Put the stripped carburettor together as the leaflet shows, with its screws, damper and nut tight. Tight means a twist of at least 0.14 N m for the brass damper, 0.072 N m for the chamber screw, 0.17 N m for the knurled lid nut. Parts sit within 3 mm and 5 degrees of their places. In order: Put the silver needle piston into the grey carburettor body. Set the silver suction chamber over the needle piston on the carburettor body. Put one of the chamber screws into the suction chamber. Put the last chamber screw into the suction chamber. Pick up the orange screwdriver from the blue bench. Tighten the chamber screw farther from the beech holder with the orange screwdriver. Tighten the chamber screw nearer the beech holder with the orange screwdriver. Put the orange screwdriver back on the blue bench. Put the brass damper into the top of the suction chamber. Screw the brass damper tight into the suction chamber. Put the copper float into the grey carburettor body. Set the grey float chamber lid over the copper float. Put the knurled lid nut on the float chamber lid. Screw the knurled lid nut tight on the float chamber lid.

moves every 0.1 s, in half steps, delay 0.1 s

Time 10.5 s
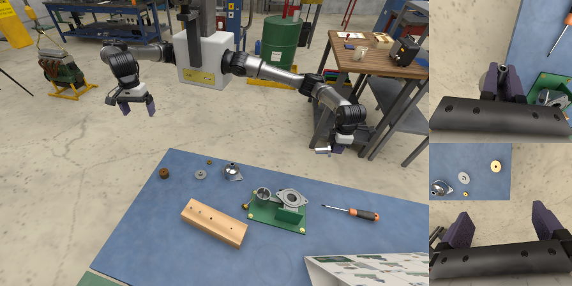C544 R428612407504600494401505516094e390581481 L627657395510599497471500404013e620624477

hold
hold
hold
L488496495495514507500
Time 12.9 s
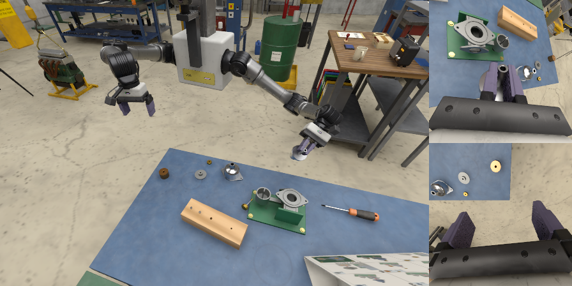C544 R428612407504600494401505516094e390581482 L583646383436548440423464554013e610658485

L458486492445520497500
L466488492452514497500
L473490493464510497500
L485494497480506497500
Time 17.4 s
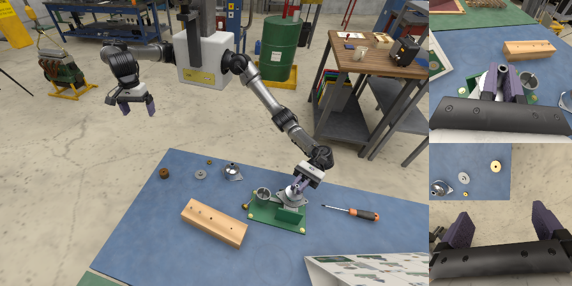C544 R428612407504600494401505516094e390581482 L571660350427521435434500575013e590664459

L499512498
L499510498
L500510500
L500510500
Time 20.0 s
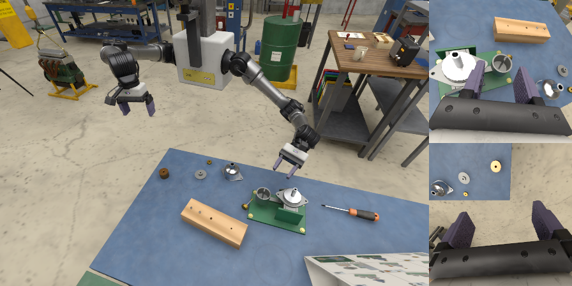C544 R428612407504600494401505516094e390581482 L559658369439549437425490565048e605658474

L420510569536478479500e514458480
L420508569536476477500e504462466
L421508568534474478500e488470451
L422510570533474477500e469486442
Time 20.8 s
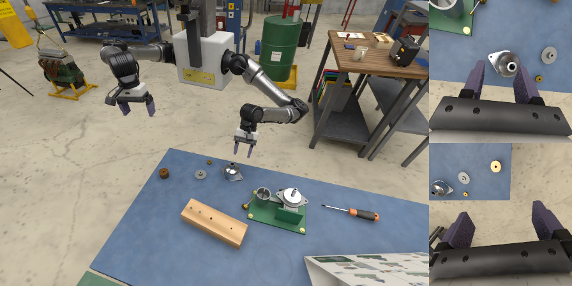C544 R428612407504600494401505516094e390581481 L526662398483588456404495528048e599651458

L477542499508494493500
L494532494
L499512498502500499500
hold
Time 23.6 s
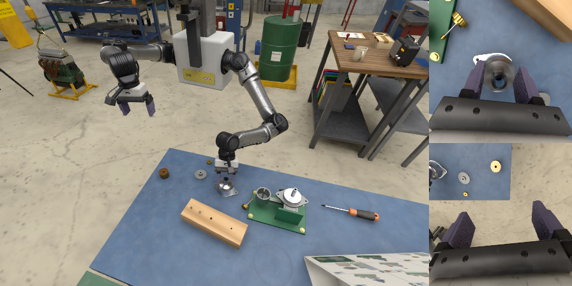C544 R428612407504600494401505516094e390581482 L509681374495590457401500511048e574660444

L500500500500500500467
hold
hold
hold
hold
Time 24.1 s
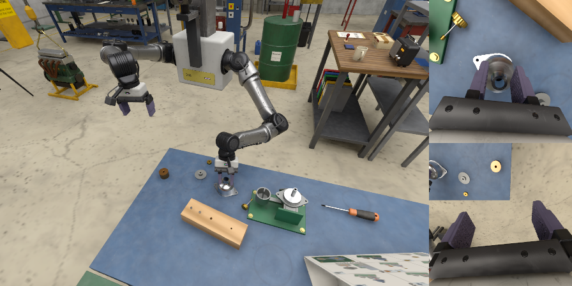C544 R428612407504600494401505516094e390581482 L509681374495590456401500511033e574660444

hold
L500498500
L500484500500500500492
L500468500
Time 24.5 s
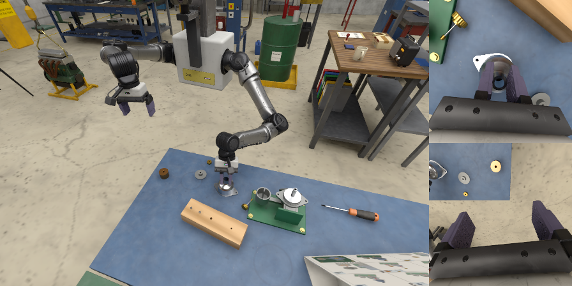C544 R428612407504600494401505516094e390581482 L509681375495590457401500511023e574660444

L499452498
L500448500
L500464500
hold
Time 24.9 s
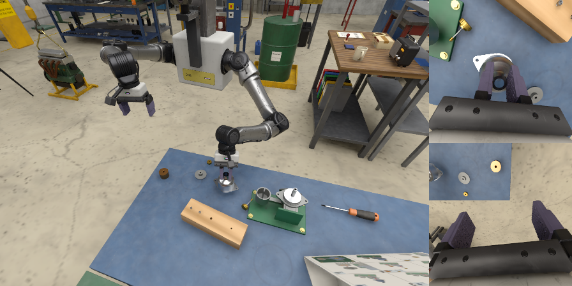C544 R428612407504600494401505516094e390581482 L509671375495590456401500511023e573657441

hold
hold
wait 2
L515474494500498500500
L531444485500496500500
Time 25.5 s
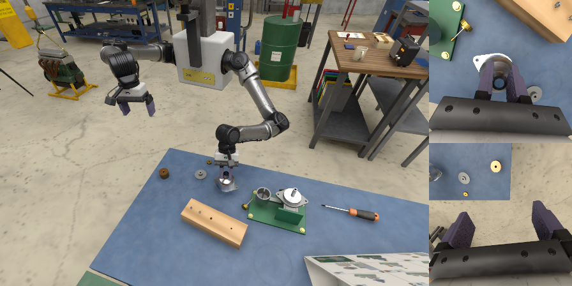C544 R428612407504600494401505516094e390581482 L509671374495590456401500511023e573656441

L545418479500496500500
L555412476500494500500
L564410471500494500500
L572416468500494500500
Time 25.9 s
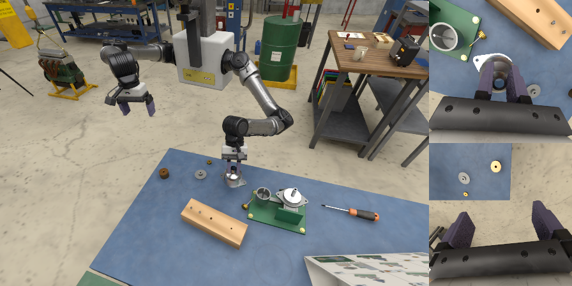C544 R428612407504600494401505516094e390581482 L518656371497590456400500508023e577649439

L580428463500494500500
L588440461500494500500
L596456459500494500500e527466503
L600468457500494500500e525474507
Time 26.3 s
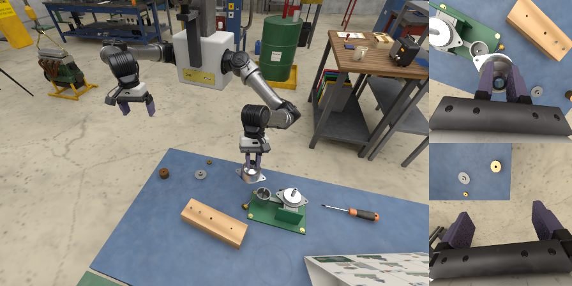C544 R428612407504600494401505516094e390581482 L535641363498590457400500503023e582639437

L602482453499494498500
L605488454499494498500
L603492455499494498500
L595496460
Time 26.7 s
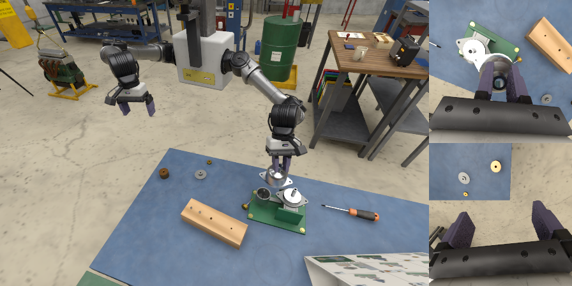C544 R428612407504600494401505516094e390581482 L557636354500590457400500499023e587633439

L566514470500496500500
L537530484
L513526495
hold
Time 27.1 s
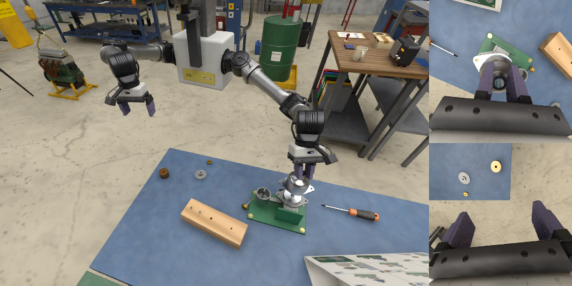C544 R428612407504600494401505516094e390581482 L572638347501590457400500496023e589631439

hold
L499498498
hold
hold
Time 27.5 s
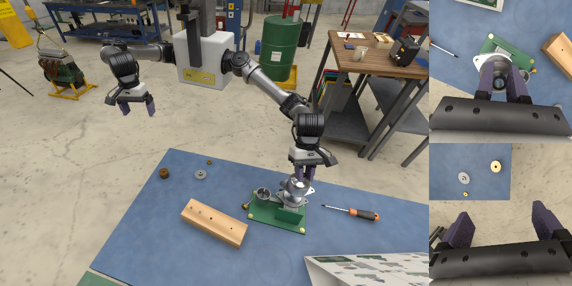C544 R428612407504600494401505516094e390581482 L572640347502590457400500496023e590631440

hold
L499500498
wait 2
L500498500
hold
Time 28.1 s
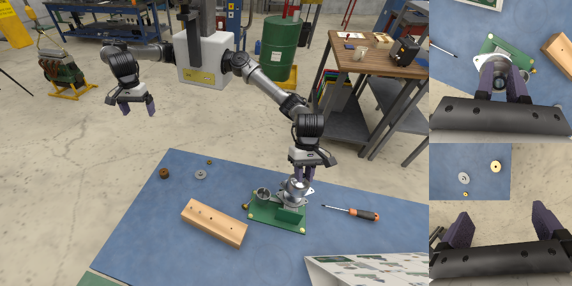C544 R428612407504600494401505516094e390581482 L572640347502590457400500496023e589631440

L500504500
L500516500
L500526500
L498534501
L498536501
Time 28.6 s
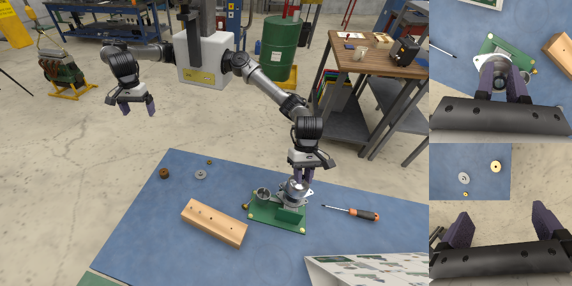C544 R428612407504600494401505516094e390581482 L572643347502590457400500496023e590633440

L500536500
L500526500
L500512500
hold
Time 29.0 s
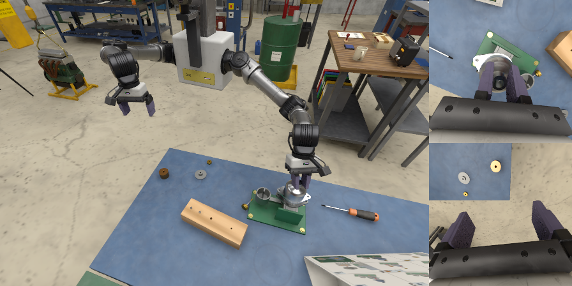C544 R428612407504600494401505516094e390581482 L572650347502590457400500496023e591635442

hold
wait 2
L502498499
hold
hold
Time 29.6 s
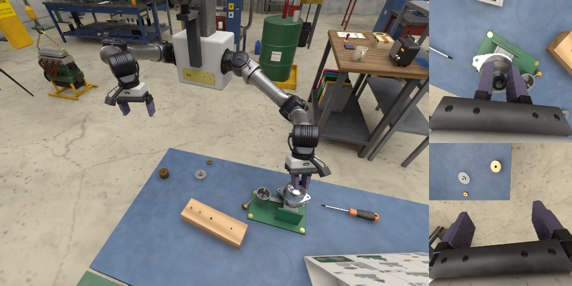C544 R428612407504600494401505516094e390581482 L572650347502590457400500496023e591635442

hold
L501502502499500498500
L501506502
L500510500
L500510500
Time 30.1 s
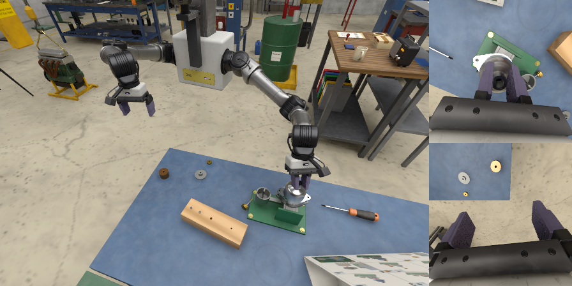C544 R428612407504600494401505516094e390581482 L572651347502590456400501496023e591635442

L500512500
L500510500
L500510500
L500510500
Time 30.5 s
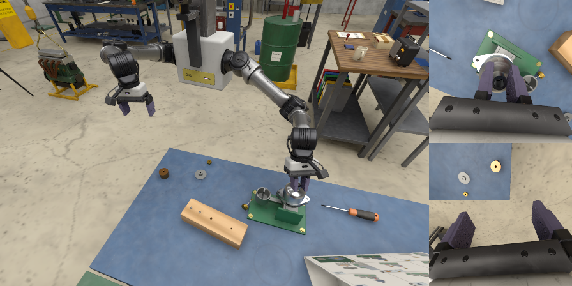C544 R428612407504600494401505516094e390581482 L572654347502590456400501496023e591636443

L500512500
L500512500e498512504
L500508500
hold
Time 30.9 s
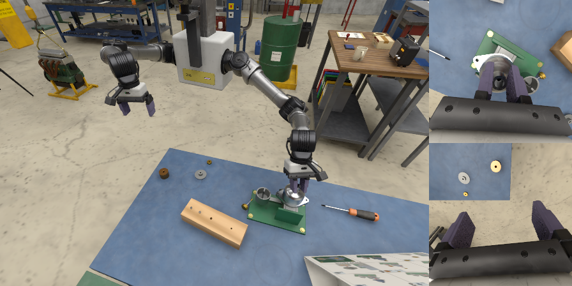C544 R428612407504600494401505516094e390581482 L572656347502590456400501496023e591638443

L500504500500500500500
hold
hold
L500500500
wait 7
L500502500500500500513
L500504500
hold
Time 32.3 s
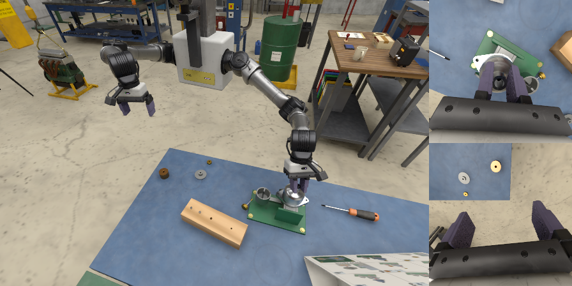C544 R428612407504600494401505516094e390581482 L572656347502590456400500496023e591638443

hold
hold
hold
hold
hold
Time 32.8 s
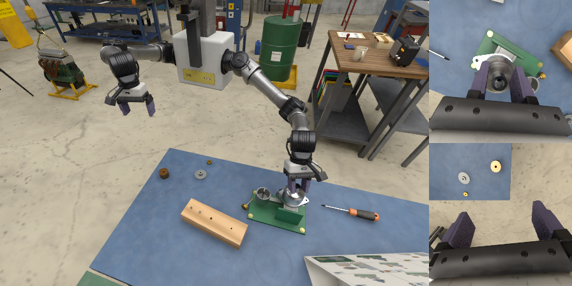C544 R428612407504600494401505516094e390581482 L572657347502590456400500496036e591638443

L499484503
L499466507
L499450507
L499442507
L499448503
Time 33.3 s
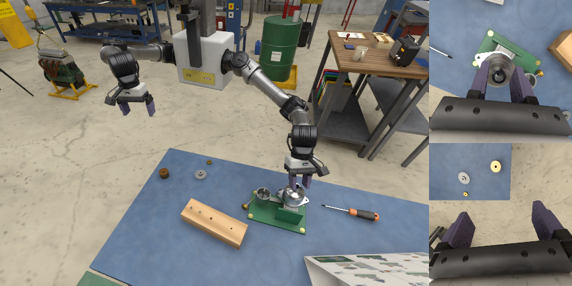C544 R428612407504600494401505516094e390581482 L572650348502590456400500496036e592636443

L500460500
L500478500
hold
hold
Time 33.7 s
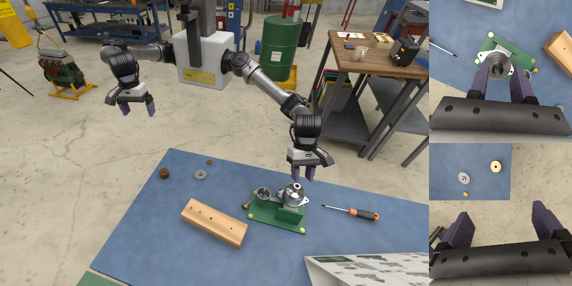C544 R428612407504600494401505516094e390581482 L572642349502590456400500496036e591633441

hold
B503501500
B513502500
B526503500
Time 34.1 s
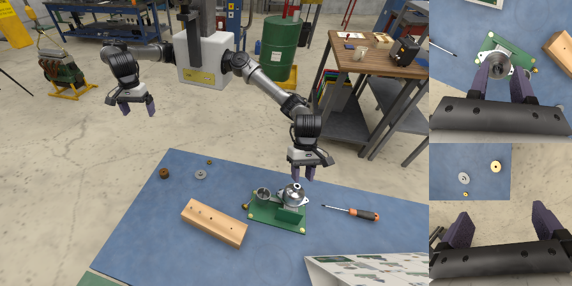C544 R428612406504600494401505516094e390581481 L572642349502590456400500496036e591633441

B540505500
B551506500
B559507501
B562507501
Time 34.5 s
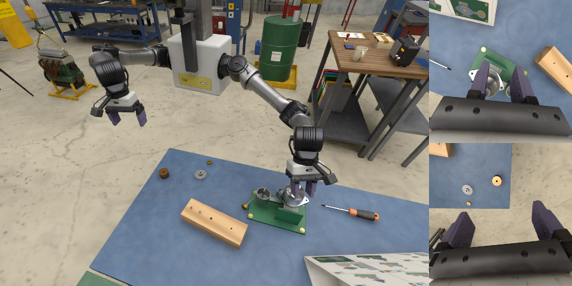C544 R423612389504600494401505516094e385581467 L566642331502590456400500496036e586633426

B562507500
B559507500
B552506500
B542505500
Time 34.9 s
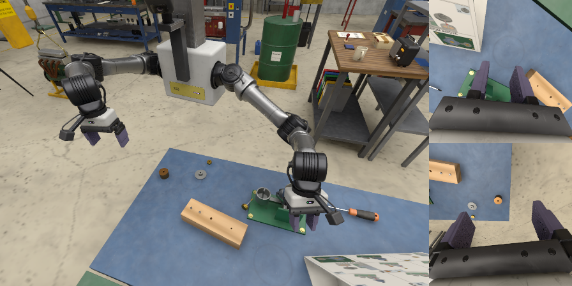C544 R414612364504600494401505516094e377581441 L558641306502590456400500496036e578633401

B529504500
B516502500
hold
hold
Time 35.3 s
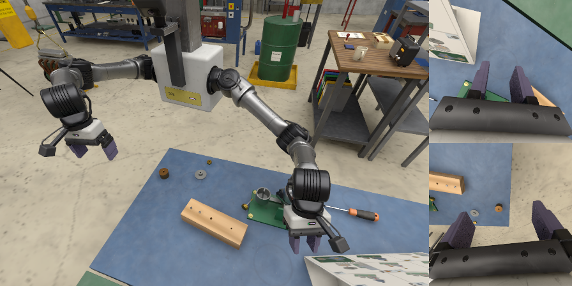C544 R411611353504600494401505516094e373581428 L555641295502590456400500496036e574633388

hold
hold
hold
hold
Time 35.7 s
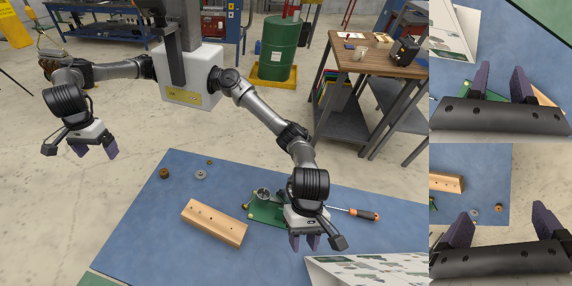C544 R411612354504600494401505516094e373581428 L555642296502590456400500496036e574633388

hold
L478508515505492504490
L453518531508482509500
L430528547511474512500
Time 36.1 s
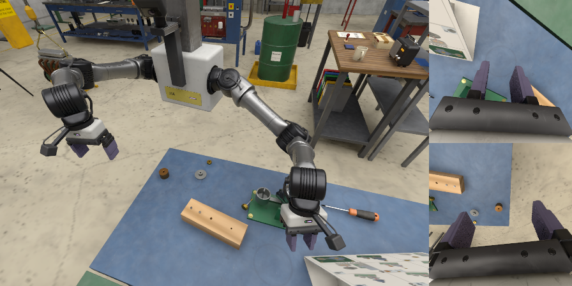C544 R411612354504600494401505516094e373581428 L552643298502591458400498492036e574633388

L418532554514468513500
L413532557517464513500
L413532557517464513500e481522495
L412534559516464512500e493500495
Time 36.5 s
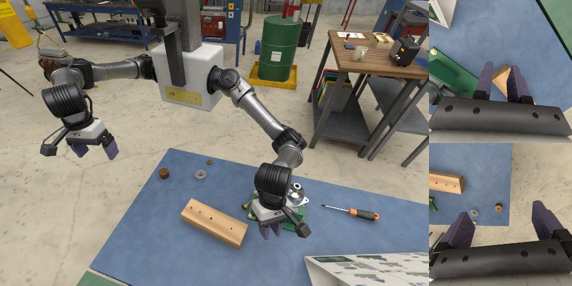C544 R411612354504600494401505516094e373581428 L535649309502595468406491468026e571639388

L412534559518464511500e495488491
L414534558518464511500e490486487
L414532558517464509500e484488484
L412532559517462509500e476494482
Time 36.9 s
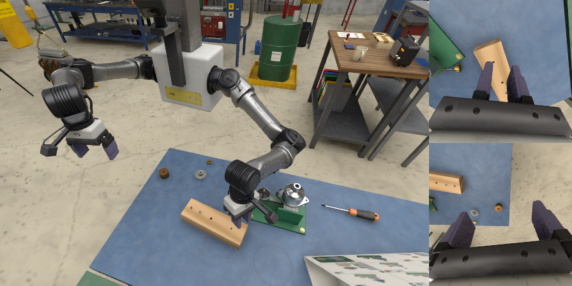C544 R411612354504600494401505516094e373581428 L516657321501598480418489444026e569638387

L412532559517462506500e472494479
L412532559517462506500e464496477
L413532557516464504500e462498478
L418536554515466503500e459508480
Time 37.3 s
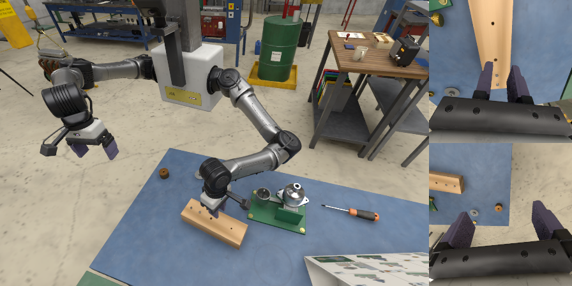C544 R411612354504600494401505516094e373581428 L497663334501600492437494422026e564637383

L430540547513470502500e465506483
L457548529508482502500e480508493
L482548513505492501500
L498534504
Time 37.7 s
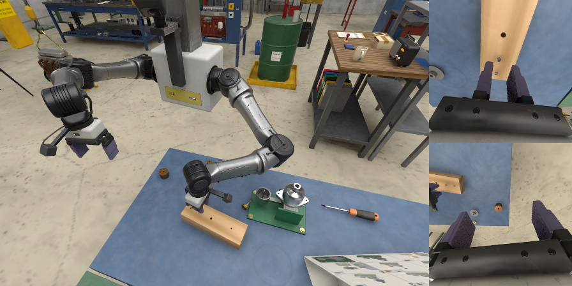C544 R411612354504600494401505516094e373581428 L485673342500600500452500412026e557638379

hold
hold
hold
L502524499
L502548499
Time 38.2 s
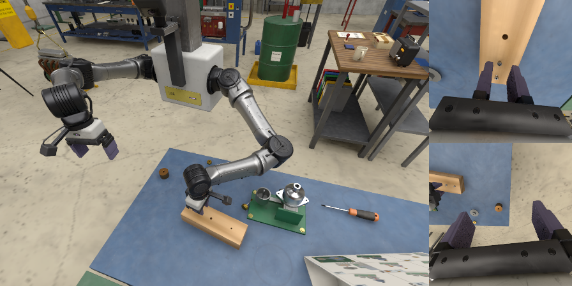C544 R411612354504600494401505516094e373581428 L485675342500600500453501412026e556640380

L500550500
L500536500
L500518500
L500506500
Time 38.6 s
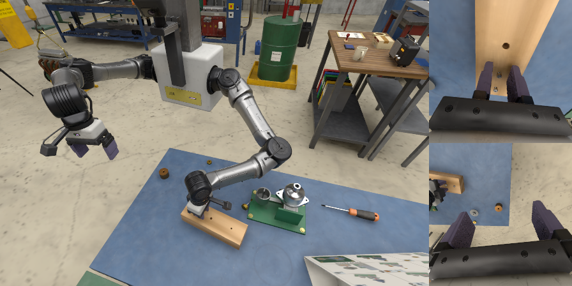C544 R411612354504600494401505516094e373581428 L485685342500600501453501412026e556644381

hold
L500500500500500500474
hold
hold
hold
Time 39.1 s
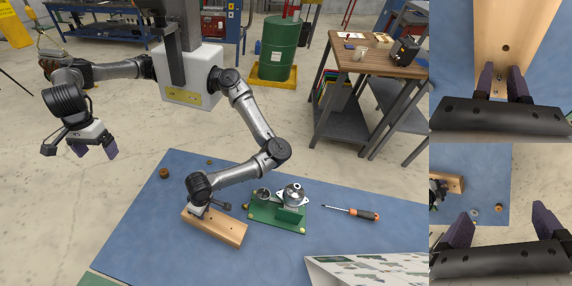C544 R411612354504600494401505516094e373581428 L485685342500600501453501412025e556644381

hold
hold
hold
hold
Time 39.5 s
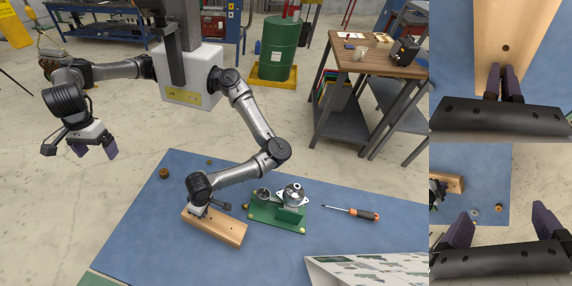C544 R411612354504600494401505516094e373581428 L485685342500600501453501412008e556644381

L500494500
L500484500
L500470500
L499462498
L499468498
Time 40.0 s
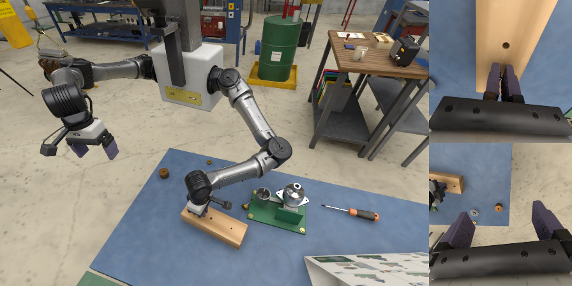C544 R411612354504600494401505516094e373581428 L485682342500600500453500412008e557643381

L500484500
hold
hold
hold
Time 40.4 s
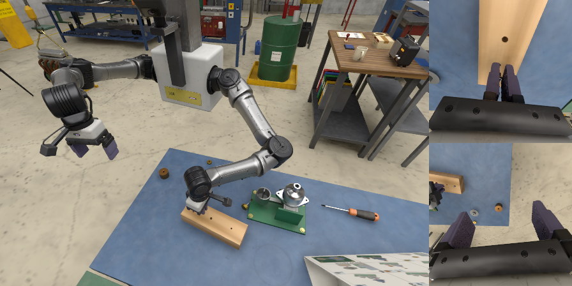C544 R411612354504600494401505516094e373581428 L485678342500600501452501412008e556641380

L509474500500498500500
L519444501
L532418500498496501500
L539406501500496500500e531444498
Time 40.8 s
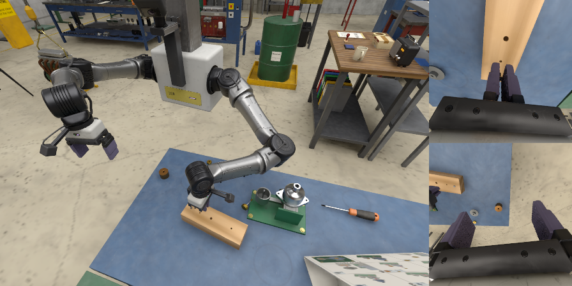C544 R411612354504600494401505516094e373581428 L488670342500600500453500411008e558639380

L551404501500496500500e541436504
L563412501500496500500e548432512
L578426504502494499500e560438525
L590442504502494499500e565454537
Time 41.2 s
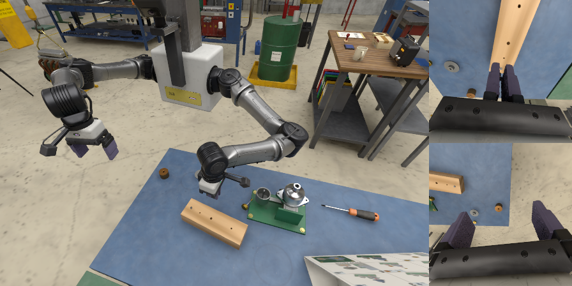C544 R411612354504600494401505516094e373581428 L499651343500600499457499410008e567626381

L600460503500496500500e569470548
L605476502500496500500e571474556
L609490505500496500500
L610496504500496500500
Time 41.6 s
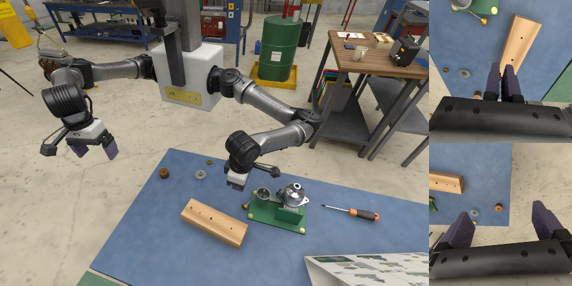C544 R411612354504600494401505516094e373581428 L521643343500600500460500408008e581618391

L610500504502494499500
L609500502
L608500503499496498500
L610500504499496498500
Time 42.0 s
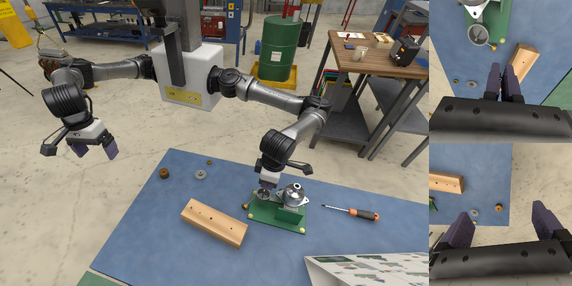C544 R411612354504600494401505516094e373581428 L544643344500600500463500407008e594613405

L610504504500496500500
L609512505500494500500
L606522504
L600534503500496500500
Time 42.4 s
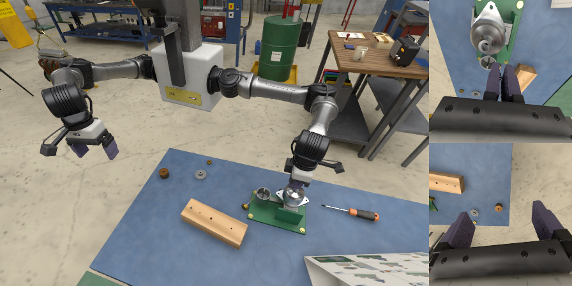C544 R411612354504600494401505516094e373581428 L568645345500600500466500406008e601607418

L587550503500496500500
L568564503499496498500
L542562501
L519550501
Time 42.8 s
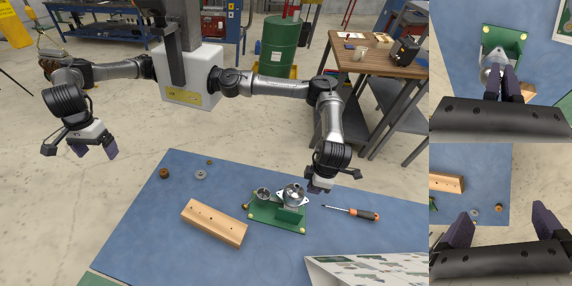C544 R411612354504600494401505516094e373581428 L585656346500600500468501405008e604603425

L505528501
L500510500500498500500
hold
hold
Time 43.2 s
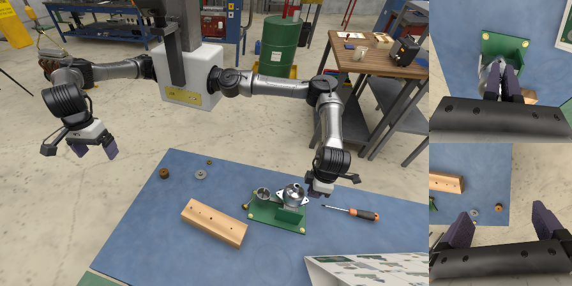C544 R411612354504600494401505516094e373581428 L586661346500600500469500405008e604603425

L500512500
L500526500
L500536500
L500536500
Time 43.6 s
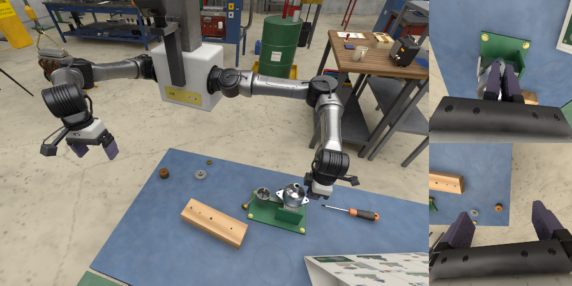C544 R411612354504600494401505516094e373581428 L586665346500600500469500405008e604603424

L500522500
hold
hold
L500500500
L500504500
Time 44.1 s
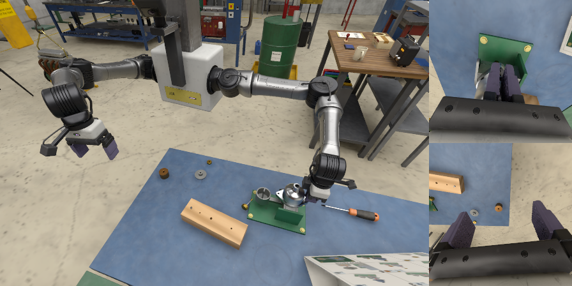C544 R411612354504600494401505516094e373581428 L586669346500600500469500405008e604604423

L500508500
L500510500
L500510500
L500512500
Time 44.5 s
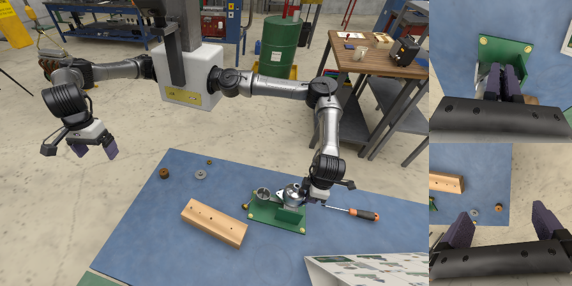C544 R411612354504600494401505516094e373581428 L586670346500600500469500405008e604604423

L500510500
hold
hold
L499502498498502501510
